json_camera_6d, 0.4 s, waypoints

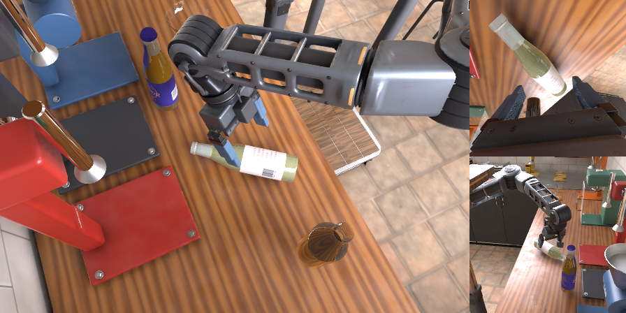R 24 -33 683, 35 58 73, 54 -77 35, 94. Camera 706, 3 -40 -92
{"arm": {"position": [0.024, -0.033, 0.683], "rotation": [-0.764, -0.270, 0.586, 0.539, -0.767, 0.349], "gripper": 0.094}}

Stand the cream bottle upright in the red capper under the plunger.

{"arm": {"position": [0.044, 0.001, 0.725], "rotation": [-0.879, -0.021, 0.477, 0.232, -0.892, 0.388], "gripper": 0.094}}
